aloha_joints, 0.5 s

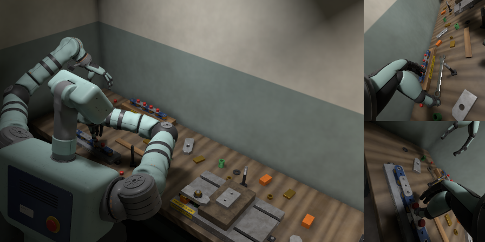R joints 106 10 -66 96 91 -118 124, 434 178 69, 0 0 -100, 95 32 0, 22, tips 13 22 105, 18 57 105, 3 57 105. L joints 82 68 -32 76 133 -104 4, 614 294 173, 0 -1 -100, -57 82 0, 69, tips 12 1 104, 18 -81 105, 3 -80 105. Torso joints 146. Base. Camera -497 -643 942, 75 37 -55, 46 -89 4
[1.433, 1.195, -0.550, 1.325, 2.319, -1.821, 0.078, 0.86, 0.012, 0.001, 0.104, 0.018, -0.081, 0.105, 0.003, -0.080, 0.105, 1.846, 0.176, -1.152, 1.683, 1.595, -2.053, 2.166, 0.27, 0.013, 0.022, 0.105, 0.018, 0.057, 0.105, 0.003, 0.057, 0.105, 0.146, 0.000, 0.000, 0.000]

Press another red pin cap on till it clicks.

[1.434, 1.196, -0.550, 1.325, 2.319, -1.821, 0.079, 0.87, 0.012, 0.001, 0.104, 0.018, -0.081, 0.105, 0.003, -0.081, 0.105, 1.841, 0.163, -1.136, 1.618, 1.564, -2.022, 2.094, 0.27, 0.013, 0.022, 0.105, 0.018, 0.057, 0.105, 0.003, 0.057, 0.105, 0.146, 0.000, 0.000, 0.000]
